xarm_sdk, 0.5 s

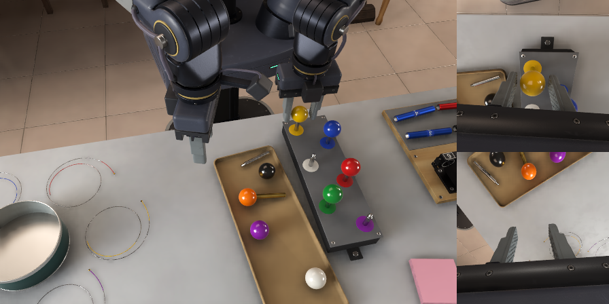R 499 -249 180, 0 0 -100, 87 -50 0, 45. L 428 -17 86, 0 0 -100, 25 97 0, 45. Camera 870 -350 664, -56 22 -80, 37 93 0
right.set_servo_cartesian([499.3, -249.1, 179.8, -179.9, -0.2, 60.0])
right.set_gripper_position(345)
left.set_servo_cartesian([428.1, -17.3, 85.8, 180.0, 0.2, 165.5])
left.set_gripper_position(344)

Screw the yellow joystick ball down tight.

right.set_servo_cartesian([499.4, -248.9, 179.7, -179.9, -0.2, 60.0])
left.set_servo_cartesian([427.9, -18.0, 85.5, 179.9, 0.0, 229.0])
